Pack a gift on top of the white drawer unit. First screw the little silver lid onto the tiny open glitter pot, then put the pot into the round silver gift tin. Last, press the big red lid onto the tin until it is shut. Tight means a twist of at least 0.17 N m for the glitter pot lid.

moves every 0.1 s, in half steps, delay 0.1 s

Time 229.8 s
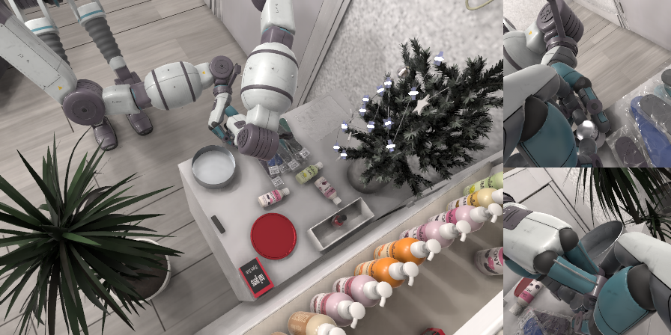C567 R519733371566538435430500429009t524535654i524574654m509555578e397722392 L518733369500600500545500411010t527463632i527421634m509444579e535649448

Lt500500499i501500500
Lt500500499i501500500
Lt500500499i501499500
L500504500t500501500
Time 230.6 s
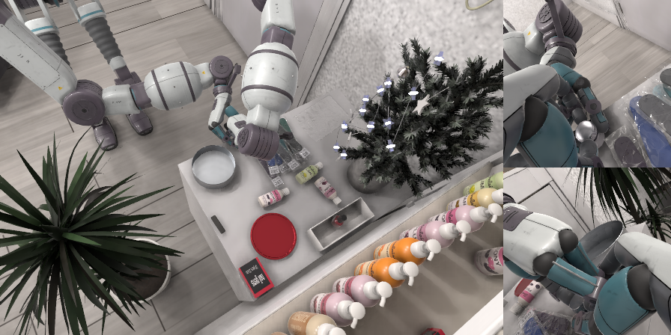C567 R519733371566538435430500428009t524535654i524574654m509555578e396722392 L519733369500600500545500411014t527466632i527419634m509444579e535649448

L500492500
hold
Lt500499500
hold
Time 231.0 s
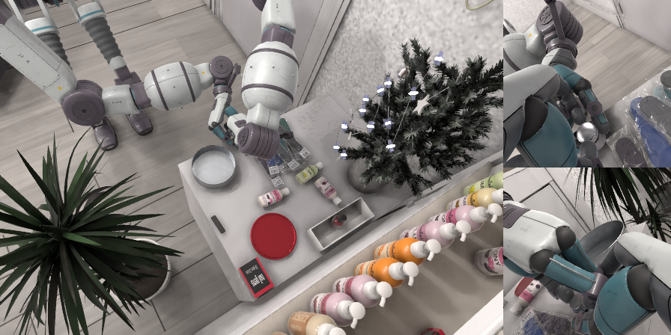C567 R519733371567538436430500428009t524535654i524574654m509555578e396722391 L519732369500600500545500410015t527466632i526418634m509444579e535649448

hold
L501500502500486500500
Rt501532488i505474489 L503500500500472500500
L503502500500462500500
L503502500500460500500i501500500e505502519
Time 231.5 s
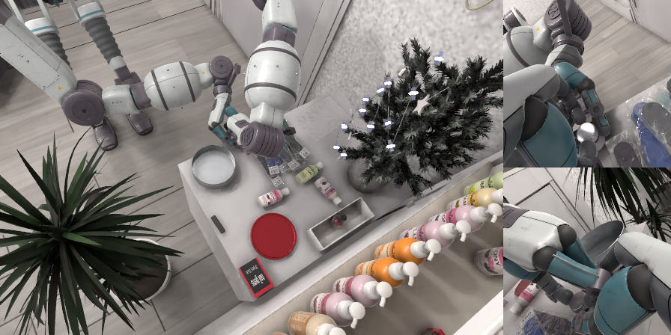C567 R519733371567538436430500428008t523537653i531574655m509555578e396722391 L519732369500600500556500417014t527466632i526418634m509444579e535649449

Ri495473488 L502502499500464500500t501499500
Rt505529489 L500502497500470500500t498501502i500500502m500502514
L500502497498480501500t498498500i499501500
Rt507528490 L502504499498492501500t499491498i500507498m500501508
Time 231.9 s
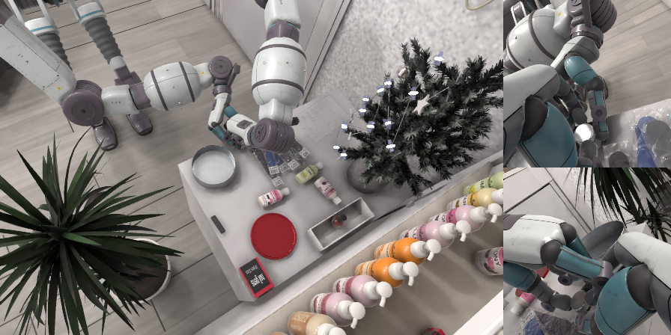C567 R519732371567537436431501428007t521539652i527576655m509556579e396722391 L519732369501600501574500433013t526466633i527419635m509446586e536650452

Lt501484494i502513494m500499497
Lt501483493i502515493m500500496
Lt502483493i503516493m500500496
Lm500500496
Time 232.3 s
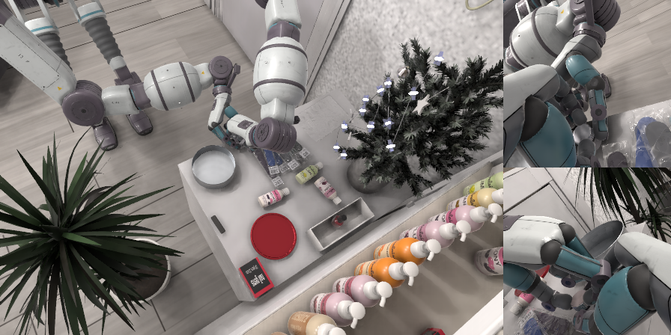C567 R519733371567537436431500428008t524538653i525576655m509556578e396722391 L519732369500600500575500434010t524463632i526420634m509446587e536650453

Lt502483493m500500496
Lm500500496
Lm500500496
L500504500500504500500
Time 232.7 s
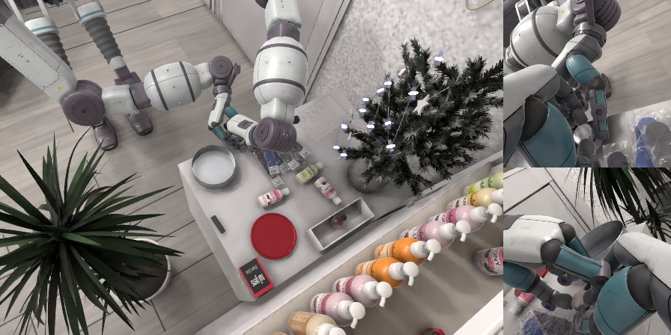C567 R519733371567538436430500428008t524538653i525576655m509555578e396722391 L519732369500600500575500434009t525463633i527420635m509446582e536650453

L498506501500508500500
L498506501500512500500m500498498
L498508501500516500500
L501508502500518500500
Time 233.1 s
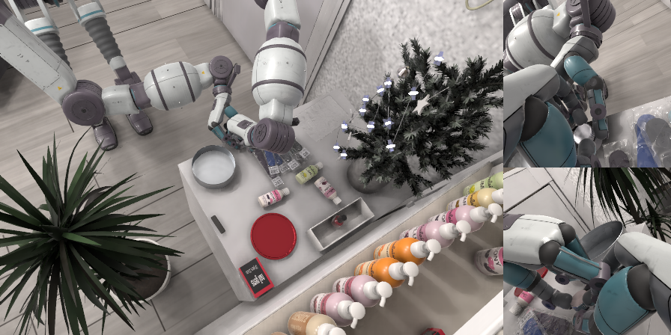C567 R519733371566538435430500428008t524538653i525576655m509555578e396722391 L519732369500600500572500430010t525463633i527420635m509445579e536650453

L501508502502518499500
L501508502502518499500
L500508500500518500500e498492488
L500506503500520500500
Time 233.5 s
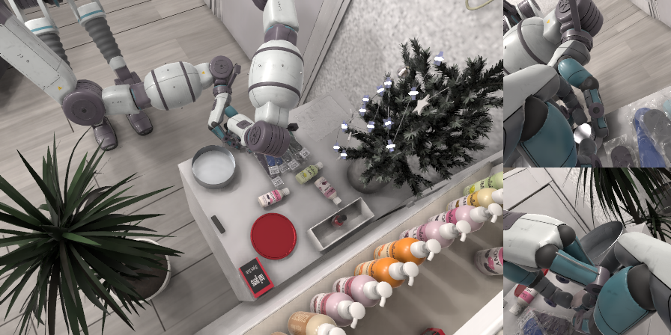C567 R519733371566538435430500428008t524538653i525576655m509555578e396722392 L519732369500600500562500421010t526463633i527420634m509444578e535650450

L500506503500518500500
L501506502500514500500
L501506502500510500500
L500506500500508500500
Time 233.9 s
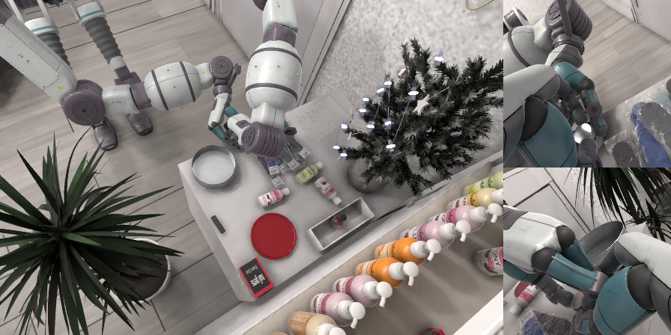C567 R519733371566538435430500428008t525537653i525575655m509555578e397722392 L519732369500600500554500416010t527463633i527420635m509444578e535649449

L500506500500508500500
L500506500500508500500
L500506500502506499500
L501506502502508499500
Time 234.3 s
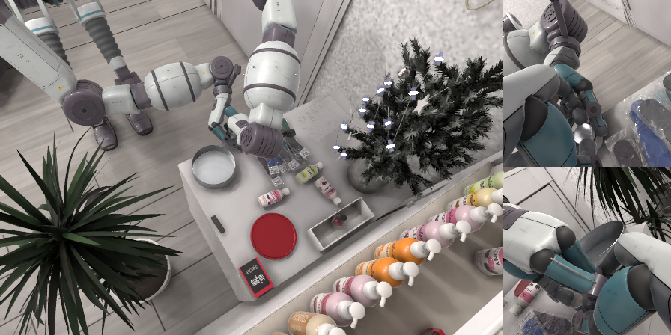C567 R519733371566538435430500428007t525538653i525575655m509555578e397722392 L519732369500600500549500413010t526463633i527420635m509444578e535649448

L501506502500508500500
L501506502500506500500
hold
hold
